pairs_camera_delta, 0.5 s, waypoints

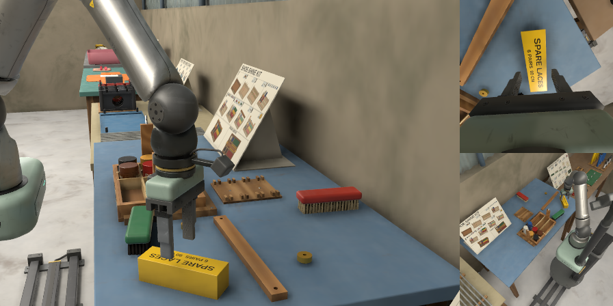R -85 146 793, 0 96 28, -39 26 -88, 63. Base. Camera 441, 0 -96 -28

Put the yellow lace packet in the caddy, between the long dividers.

position x=+0 y=+31 z=+9 | base forward=+0 left=+0 turn_left=+0.0
